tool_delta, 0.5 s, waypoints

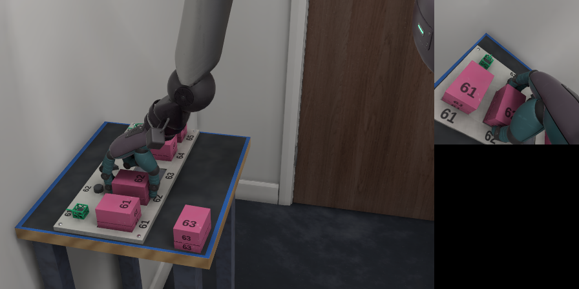R -160 558 741, 0 100 0, -97 0 23, 56, tips 15 11 125, 24 82 125, 6 82 125, -10 42 56, -22 42 51. Base. Camera 572, -1 53 85, 100 1 0

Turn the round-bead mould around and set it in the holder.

R500498500500500500505t500497500i500503500m500503500r500500500l501500500
